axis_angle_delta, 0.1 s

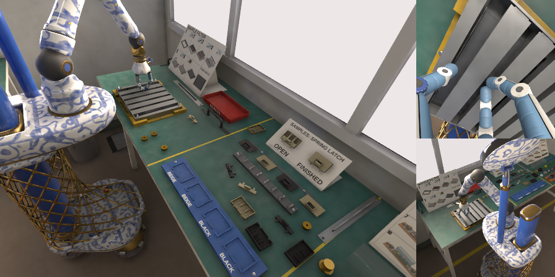R 419 184 42, 1 0 -100, 10 -100 0, 34, tips 0 -55 147, 8 5 147, -8 5 147. Base. Camera 80 -937 677, 44 62 -66, 84 -53 6

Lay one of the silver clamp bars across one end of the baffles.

position: -0.1 -0.1 1.7; gripper: 3.4; thumb: 0.0 0.0 0.0; index: 0.0 0.0 0.0; middle: 0.0 0.0 0.0
base: 0.0 0.0 0.0
